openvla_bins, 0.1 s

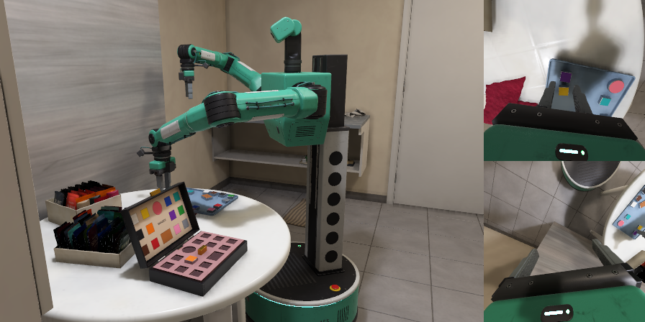R -262 -326 1873, 2 97 25, 24 24 -94, 110. L -307 111 1496, 2 97 25, 42 -23 88, 36. Base. Camera 1258, -1 -97 -25

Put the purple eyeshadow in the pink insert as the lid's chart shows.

128 128 128 128 128 128 255 126 128 129 128 128 128 84 128 128 128
